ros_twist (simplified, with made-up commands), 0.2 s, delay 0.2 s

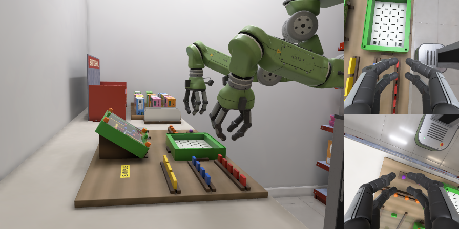R 462 -334 114, 0 0 -100, -34 94 0, 23, tips 18 -20 147, 18 19 146, -18 19 147, -18 -19 147. L 486 104 114, 0 -42 -91, -100 -1 0, 15, tips 18 16 146, 18 -15 146, -18 -15 147, -18 16 147. Base. Camera 783 843 277, -18 -97 -15, -98 18 2

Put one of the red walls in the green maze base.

right_twist: {linear: {x: -0.007, y: 0.000, z: 0.003}, angular: {x: 0.00, y: 0.00, z: 0.00}}
right_gripper: {position: 0.023}
right_thumb: {thumb_x: 0.000, thumb_y: 0.000, thumb_z: 0.000}
right_index: {index_x: 0.000, index_y: 0.000, index_z: 0.000}
right_middle: {middle_x: 0.000, middle_y: 0.000, middle_z: 0.000}
right_ring: {ring_x: 0.000, ring_y: 0.000, ring_z: 0.000}
left_twist: {linear: {x: -0.007, y: 0.000, z: 0.004}, angular: {x: 0.00, y: 0.00, z: 0.00}}
left_gripper: {position: 0.015}
left_thumb: {thumb_x: 0.000, thumb_y: 0.000, thumb_z: 0.000}
left_index: {index_x: 0.000, index_y: 0.000, index_z: 0.000}
left_middle: {middle_x: 0.000, middle_y: 0.000, middle_z: 0.000}
left_ring: {ring_x: 0.000, ring_y: 0.000, ring_z: 0.000}
cmd_vel: {linear: {x: -0.001, y: -0.002}, angular: {z: 0.00}}
